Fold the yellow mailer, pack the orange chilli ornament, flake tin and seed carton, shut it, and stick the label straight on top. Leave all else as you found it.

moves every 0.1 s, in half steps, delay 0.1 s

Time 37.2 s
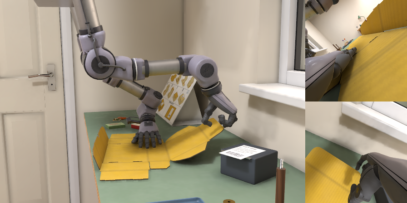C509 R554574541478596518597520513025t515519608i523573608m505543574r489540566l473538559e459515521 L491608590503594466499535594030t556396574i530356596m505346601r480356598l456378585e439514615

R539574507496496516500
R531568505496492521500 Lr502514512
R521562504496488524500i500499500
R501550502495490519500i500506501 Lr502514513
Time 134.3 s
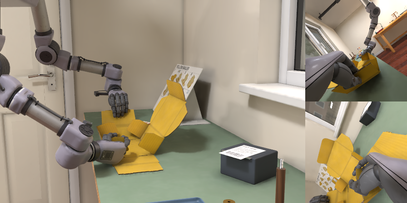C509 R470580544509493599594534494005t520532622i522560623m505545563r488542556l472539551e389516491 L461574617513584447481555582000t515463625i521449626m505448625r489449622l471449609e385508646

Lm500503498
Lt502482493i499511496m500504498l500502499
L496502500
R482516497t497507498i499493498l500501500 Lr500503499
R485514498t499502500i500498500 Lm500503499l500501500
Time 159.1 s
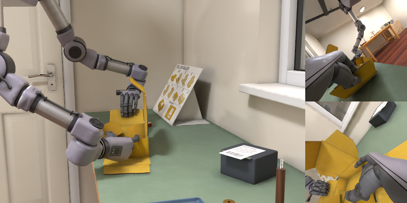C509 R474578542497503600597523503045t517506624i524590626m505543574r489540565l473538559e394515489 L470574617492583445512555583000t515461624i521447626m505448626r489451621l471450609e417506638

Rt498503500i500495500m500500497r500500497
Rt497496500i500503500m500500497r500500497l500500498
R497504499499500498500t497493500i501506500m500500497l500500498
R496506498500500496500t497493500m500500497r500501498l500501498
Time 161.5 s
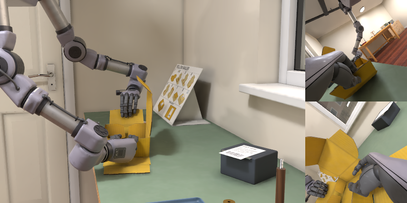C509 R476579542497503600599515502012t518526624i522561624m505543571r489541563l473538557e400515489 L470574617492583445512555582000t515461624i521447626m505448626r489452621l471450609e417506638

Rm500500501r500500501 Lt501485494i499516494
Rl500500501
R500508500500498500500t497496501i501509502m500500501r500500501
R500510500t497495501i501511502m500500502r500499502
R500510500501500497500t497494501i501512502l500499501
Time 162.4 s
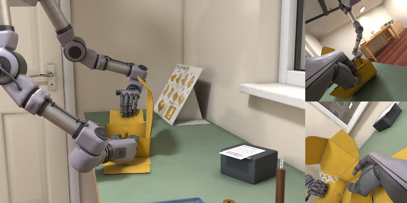C509 R477579542497503600599511503015t519523624i522563624m505543573r489540566l473537559e402515489 L470574617492583445512555583000t516462624i521448626m505450624r489452621l471450609e417506638

Rt492492500i502520501 Lt500484494m500502500
Rt491492500i502521501
Rt490493499i502521500m500500502
Rt490493499i502521500
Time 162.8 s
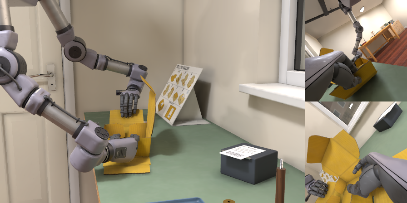C509 R477579542497503600599511503021t519520624i522568625m505544574r489540566l473537559e402515489 L470574617492583445512555582000t516462624i521448626m505450625r489452621l471450609e417506638

Rt490493499i502521500
Rt490493500i502520500
hold
Rt490494499i502518499m500499500
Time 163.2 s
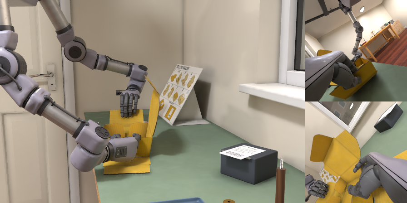C509 R477579542497503600599510503024t517519624i523573625m505544575r489540566l473537559e402515489 L470574617492583445512555582000t516462624i521448626m505450625r489452621l471450609e417506638

Rt490494499
Rm500499499
Rt492495500i501514500m500500499
Rt498503500i500499500m500500498
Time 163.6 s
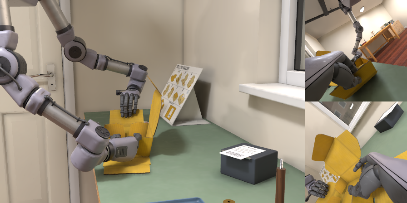C509 R477578542497503600599510503025t516519624i523575625m505543575r489540566l473537559e402515489 L470574617492583445512555582000t516462624i521448626m505450625r489452621l471450609e417506638

Rt499510499i499490499m500500497r500501498l500501498
Rt500517496i499483496m500500497r500500497l500500497
R496514500t499518495i499485495m500500497
Rt498512497i499491497m500500497r500500497l500500498
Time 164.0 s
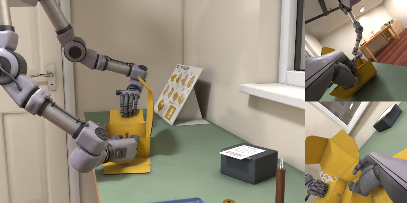C509 R477580542497504600599511502007t518531623i522561623m505543572r489540564l473538558e402515489 L470574617492583445512555582000t516462624i521448626m505450625r489452621l471450609e417506638

Rt498502501i500500501m500500497r500500497l500500498
Rt498494503i500506503m500500497l500500498
Rt498491503i501508503m500500497r500500497l500500498
Rt498490502i501508503m500500497l500501498
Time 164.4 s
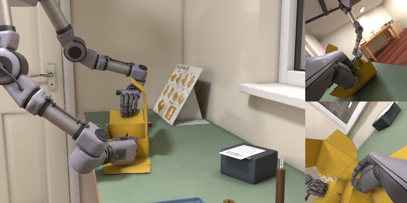C509 R476581542497503600599512503000t517540621i521555622m505544568r489540561l473538555e403515489 L470574617492583445512555583000t516462624i521448626m505450625r489452621l471450609e417506638

Rt498491502i501508503m500501498r500501498
Rt498492501i501508502m500501500r500501500l500501500
Rt497493502i501508502m500500502r500501502l500500502
Rt497493501m500499504r500500503
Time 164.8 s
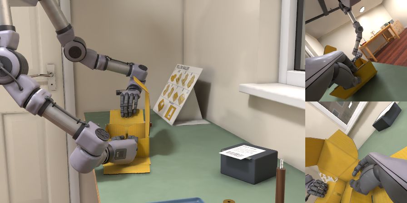C509 R477580542497503600599512503003t519533623i522559624m505544566r488541558l473538553e403515489 L470574617492583445512555582000t516462624i521448626m505450625r489452621l471450609e417506638

Ri501508502m500499504r500500503l500500503
Rm500500503r500499503l500500502
Rt496494501m500500502
Rm500500502l500499501 Lt499488496i499510496m500501499
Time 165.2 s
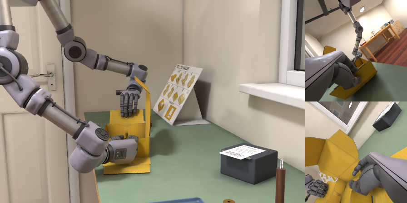C509 R477580542497503600599512503006t519531623i522560624m505543570r489540562l473538556e403515489 L470574617492583445512555582000t516462624i521448626m505450625r489452621l471450609e417506638

Rr500500501 Lt500497499i500503499m500501500
Rr500500501l500500501 Lt500501500i500499500m500499500r500499500
Rm500500501l500500501 Ll500499500
Ri501508501r500500501 Lt500501500i500499500m500499500r500498500l500498500
Li500499500m500498500r500498500
Lt500503500i500497500m500496500r500496500l499496500
Lt500507499i501492499m500491500r499491500l499495500
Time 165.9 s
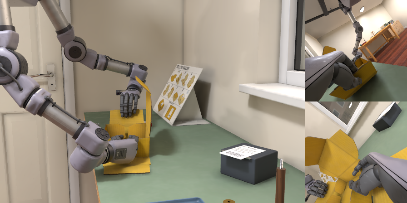C509 R477580542497503600599512503007t519530623i522560624m505543573r489540564l473538558e403515489 L470574617492583445512555582003t516464625i521446626m505448625r489450620l471448609e417506638

Lt500510499i501488499m500488500r499490500l498491500
Lt499511500i501487500m500487501r499486501l498488501
Lt499511500i501488500m500488500l497484501
Lt500511500i501489500m500489500r499489501
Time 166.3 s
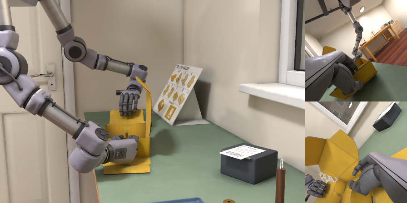C509 R477580542497503600599512503007t519530623i522561624m505543573r489540565l473538558e403515489 L470574617492583445512555582026t515475624i522433626m505434625r488437621l469437609e417506638

Lt500510500i501491500m500490500r499488500l498490500
Lt500506500r499489500l498492499
Lt500502500
Lt500499500
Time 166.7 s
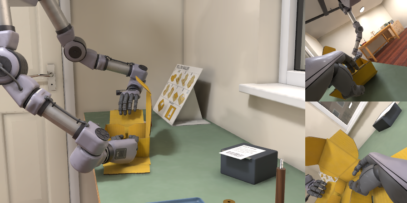C509 R477580542497503600599512503007t519530623i522561624m505543573r489540565l473538558e403515489 L470574617492583445512555582047t515485624i523423626m505423625r487424621l466424609e417506638

Ll500499500
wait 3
L500494504
L500482512
L501470521
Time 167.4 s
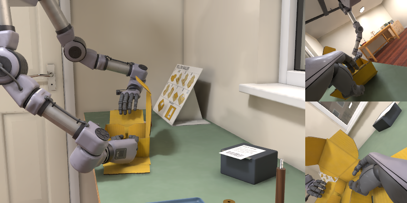C509 R477580542497503600599512503007t519530623i522561624m505543573r489540565l473538558e403515489 L470573618492583446512555582046t515484624i523423626m505423625r486422621l465422609e417506639

L502464527
L502462531500498500500
L500472535502494499500
L495486538503488501500
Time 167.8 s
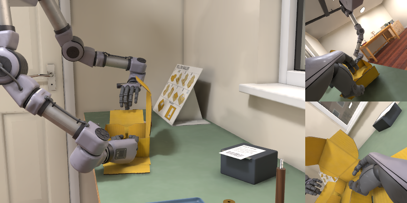C509 R477580542497503600599512503007t519530623i522561624m505543573r489540565l473538558e403515489 L470566623492584446512555583046t515484624i523423626m505423625r486422621l465422609e414505643

L491504543504482500500
L486518546507478500500
L483530550509474499500
L485530544509476499500
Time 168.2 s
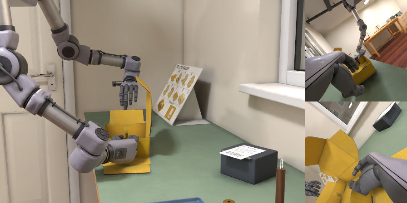C509 R477580542497503600599512503007t519530623i522561624m505543573r489540565l473538558e403515489 L469567632499586449501551586046t515484624i523423626m505423625r486422621l465422609e408504650

L490520530506484499500
L497506511
hold
hold
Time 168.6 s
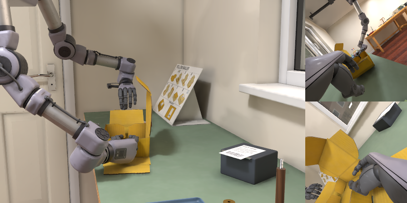C509 R477580542497503600599512503007t519530623i522561624m505543573r489540565l473538558e403515489 L468571637505588452493548587046t515484624i523423626m505423625r486422621l465422609e403503653

hold
L499512491
Ri501507502m500500501r500500501l500500501 L499524479
R497510499t496496501i501506502 L502530464
Rm500500502r500500501l500500501 L504528456498498501500
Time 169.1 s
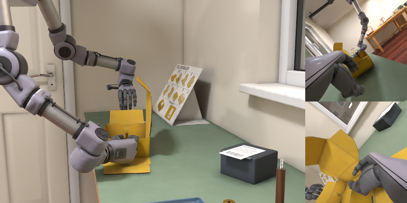C509 R477580542497503600599512503007t519530623i522561624m505543573r489540565l473538558e403515489 L467573636505588452493548587046t515484624i523423626m505423625r486422621l465422609e404504651

R496512500t495496501m500500501r500500501 L502504450496494500500
R496510500t495495501i501508502 L502478445495492499500
Rt494494501i501510502 L501462443496494500500
Rt493492501i501512502 L503460440496498500500
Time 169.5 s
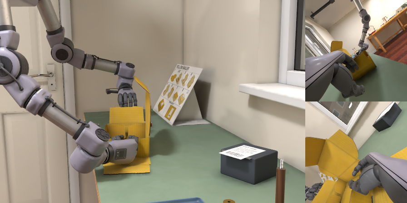C509 R477580542497503600599512503006t519531624i522560624m505543574r489540566l473538559e403515489 L468574625506586450490550586046t515484624i523423626m505423625r486422621l465422609e400507647

Rt492491501i501513502 L504470432495500499500
Rt491491501i501514502 L503486431495502499500
Rt491490501i501514502 L505498427497504499500m500499500
Rt490490501i501514501 L506506429500506500500
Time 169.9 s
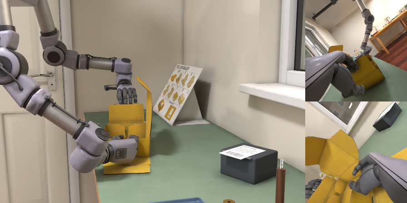C509 R477580542497503600599511503008t518530624i522562625m505543574r489540566l473538559e403515489 L469568612507585447490553584046t515484624i523423626m505423625r486422621l465422609e394510641

Rt490490500i501514501 L505514434505506501500
Rt490490500i501514501 L504520444513506502500
Rt490490500i501514501 L503526454520506502500
Rt491489500i502514501 L502530464524504502500i500498500
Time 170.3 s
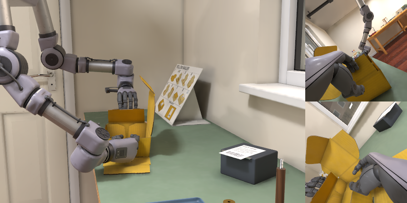C509 R477579542497503600599511502011t516528624i522565625m505543574r489540566l473538559e403515489 L470571598504587450493550587046t515484624i523424626m505422625r486422621l465422609e396513629

Ri501514501 L500532472527500502500
Ri501515502 L498534480530498503500i500496500
Rt490489501 L497532488532496502500i500498500
Rt494494500i501509501 L498528492530496503500i500501500r500501500
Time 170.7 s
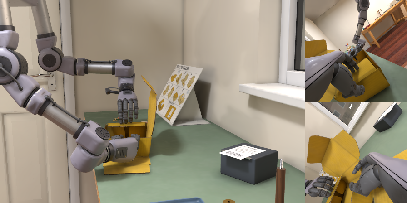C509 R477579542497503600599511502012t516527624i522566625m505543574r489540566l473538559e403515489 L471577592502594467493533594047t515484624i523422625m505423625r486422621l465422609e396515618

Rt498503499i500498499m500500499r500500499 L499530494522498501500t500499500m500500501
Rt499506499i499494499m500500497r500500497l500500497 L498532497512500500500m500499501l501503500
Rt499503500i500497500 L498534501503500501500t500495500r500504500l501505500
Rt498498501m500500497r500500497 L499530505497500499500r500505500l501505500
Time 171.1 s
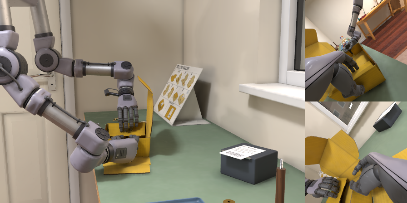C509 R477580542497503600599511502004t518533623i522560624m505543573r489540565l473538559e403515489 L470583591502598481492519598047t515484624i523422625m505421625r487423621l466422609e396516610

Rt497495501i500505501m500500497r500500497l500501498 L500524507495500499500
Rt497494501i501507501r500501498 L497516507t500494499i500505499m500503499r500501500
Rt497493501 L497512507496500500500i500504499
Ri501508502m500500501r500500501l500500501 L497510507t500495499i500504499m500504499l500501500
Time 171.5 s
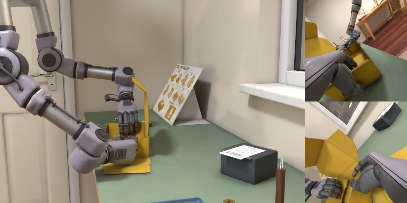C509 R477580542497503600599512503000t518535623i521557623m505543569r489540561l473538555e403515489 L471588592502598479492521597042t515479624i523423625m505422626r487426621l467427609e398515612

L498508508t501495500i500504500r500501500l500502500
Rm500500502r500500502l500499502 L499506505t501495500i500504500m500503500r500502500
Rt496493502i501508502m500500502r500500502 L500506507t501494500i500505500m500503500
L498504508t500493499i500506500m500504500r500503500l500502500
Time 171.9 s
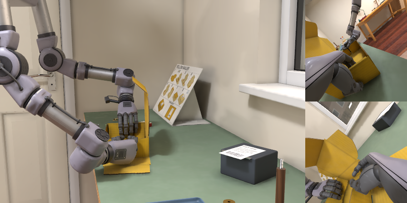C509 R477580542497503600599512502001t519534623i521558623m505543570r489541562l473538556e403515489 L470589593502597477492523597034t515475624i523426625m505425625r487426621l467429609e399515614

Rl500500501 L498502508498500501500t500493498i499507499m500504499r500503499l501503500
Rm500500501 L498502508t500493498i499508499m500505499r500504499l501503500
Rr500500501 L499500510499502498500t501492498i499509498m500506499r500501500l501503500
L500498512499502498500t501492498m500504500
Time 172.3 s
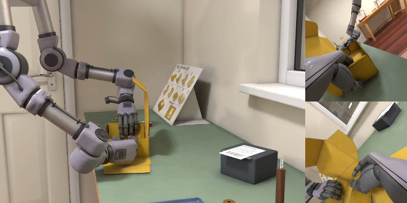C509 R477580542497503600599512502002t519534623i521558624m505543572r489541564l473538558e403515489 L470590594502597476492524597024t515469623i523431625m505429624r487429621l467431609e400515615

Rt496493501 L499498514500502500500t501491498i499509498m500504500r500501500l500501500
L499498514500502500500t501490497i499510498m500504499l500501500
Rl500500501 L497498511t501489497i499511498m500505499
L496500509t501487496i499512497m500506498r500501500l500502500
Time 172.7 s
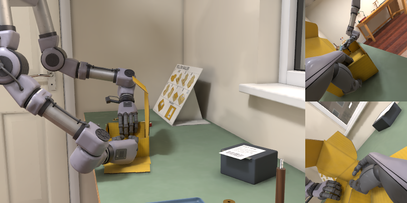C509 R477580542497503600599512503004t519533624i522560624m505543572r489541565l473538558e403515489 L470590596502597476494524597021t515467623i522431625m505431625r487430621l468432609e400515616

L496500509t501486496i499513496l500502500
L498498508t501485495i499514496m500507498r500502500l500502500
L498498508t501484495l500502500
L498498508t501483494i499515496m500508498r500502500l499502500
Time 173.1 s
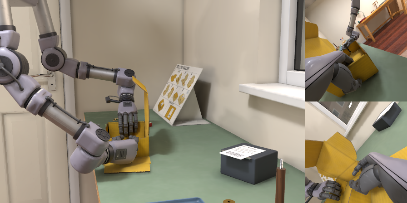C509 R477580542497503600599512503005t519532624i522561624m505543572r489541565l473538559e403515489 L470589597502597476494524597020t515467623i522432625m505431625r487431621l468433609e400515617

L498500508t502481494r500502500l499502500
Lt502480493i499516495m500508497r500503500l499503500
L499500505t502479492i499517495m500509497l499503499
Lt502478492i499518495m500510497r500504499l499503499
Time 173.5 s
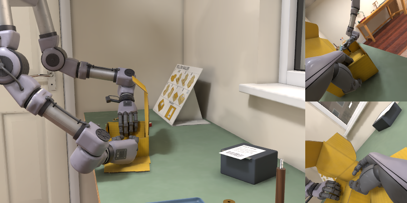C509 R477580542497503600599512503006t519531624i522561624m505543572r489541565l473538559e403515489 L470589598502597476494524597020t515467623i522432625m505432625r487431622l468433610e400515618

Lt503477491i499518494l499503499
Lt503475490i499518494m500510496r500504499l499502500
Lt503473489i499519494m500510496l499501500
Ll498501500
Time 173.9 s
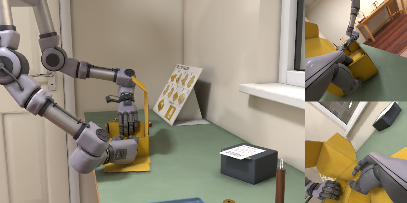C509 R477580542497503600599512503006t519531624i522561624m505543572r489541565l473538559e404515489 L470589598502597476494524597017t515466623i522435625m505434625r487433621l468434609e400515618

L498500501498500501500t503473488i499518494m500509497l498502500
Lt504472487i499518493m500509497r500503499l498502500
Lt504471486i499518493m500509497l498502500
Lt504470486i499518493m500509497l498502500
